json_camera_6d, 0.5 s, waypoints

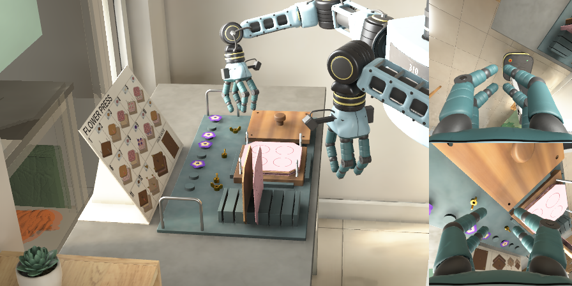R 82 -109 2150, 15 98 15, 58 4 -82, 43, tips 19 -30 131, 19 30 131, -19 30 131, -19 -30 131. L 259 47 1402, 5 88 47, -27 -44 86, 8, tips 19 12 131, 19 -12 131, -19 -12 131, -19 12 131. Base. Camera 1028, -5 -88 -47
{"right": {"position": [0.082, -0.109, 2.150], "rotation": [0.803, -0.210, 0.558, 0.578, 0.042, -0.815], "gripper": 0.043, "thumb": [0.019, -0.030, 0.131], "index": [0.019, 0.030, 0.131], "middle": [-0.019, 0.030, 0.131], "ring": [-0.019, -0.030, 0.131]}, "left": {"position": [0.259, 0.047, 1.402], "rotation": [-0.962, 0.169, -0.214, -0.267, -0.439, 0.858], "gripper": 0.008, "thumb": [0.019, 0.012, 0.131], "index": [0.019, -0.012, 0.131], "middle": [-0.019, -0.012, 0.131], "ring": [-0.019, 0.012, 0.131]}, "base": [0.000, 0.000, 0.000]}

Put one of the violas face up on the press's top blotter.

{"right": {"position": [0.006, -0.139, 2.236], "rotation": [0.236, -0.489, 0.840, 0.969, 0.051, -0.242], "gripper": 0.043, "thumb": [0.019, -0.030, 0.131], "index": [0.019, 0.030, 0.131], "middle": [-0.019, 0.030, 0.131], "ring": [-0.019, -0.030, 0.131]}, "left": {"position": [0.259, 0.047, 1.402], "rotation": [-0.962, 0.170, -0.213, -0.267, -0.439, 0.858], "gripper": 0.008, "thumb": [0.019, 0.012, 0.131], "index": [0.019, -0.012, 0.131], "middle": [-0.019, -0.012, 0.131], "ring": [-0.019, 0.012, 0.131]}, "base": [0.000, 0.000, 0.000]}
